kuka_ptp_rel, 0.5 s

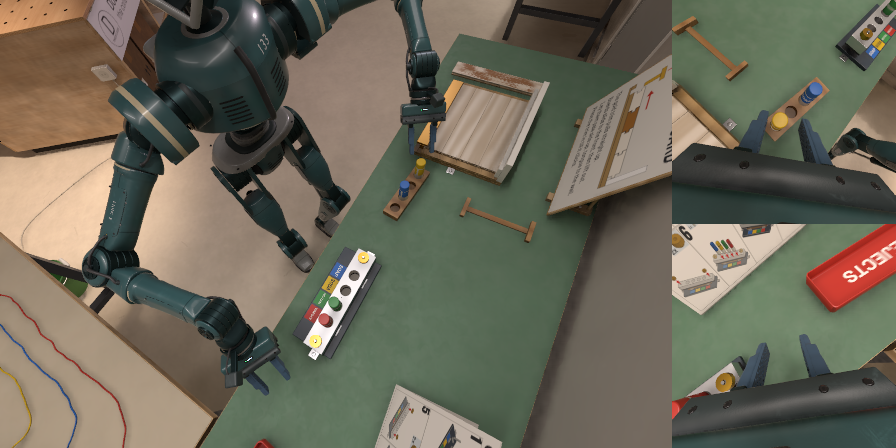R joints 28 62 -31 100 -140 64 42, 549 -430 933, 61 -16 -77, -25 -97 1, 43. L joints 46 80 -62 122 -100 43 -7, 431 254 952, 42 -45 -78, -72 -69 1, 43. Torso joints 436. Base. Camera 695 -250 1663, -37 23 -90, 73 68 -13

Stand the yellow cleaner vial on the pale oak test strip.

L: PTP_REL {A1 -0.04, A2 -4.97, A3 -4.79, A4 -4.00, A5 -6.21, A6 -2.80, A7 1.92}
